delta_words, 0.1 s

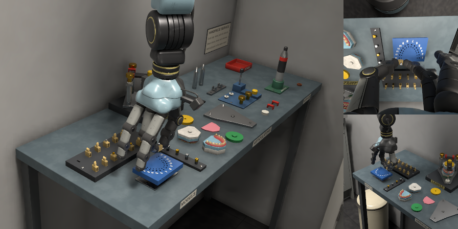R 17 511 860, 0 100 2, -64 1 -77, 9, tips 0 -17 175, 30 94 176, 0 15 177, -30 94 176. Camera 589, 4 45 89, 100 -9 0

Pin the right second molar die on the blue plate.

R down 4 tipaway 0 close 9t500511495i500500500m500483492r500500500
